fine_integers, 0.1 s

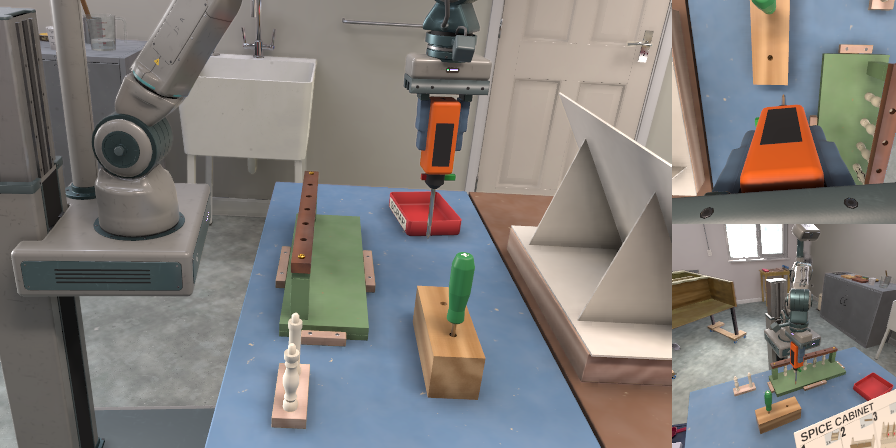R 550 -243 313, 1 -1 -100, -100 -2 -1, 42. Base. Camera 310 -1101 563, 10 91 -41, 99 -9 5
55002,-24273,31324,-22379,22037,-145,4173,0,0,0

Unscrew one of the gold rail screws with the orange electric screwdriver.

52627,-18841,31724,-23591,20735,-146,3162,-16,0,1
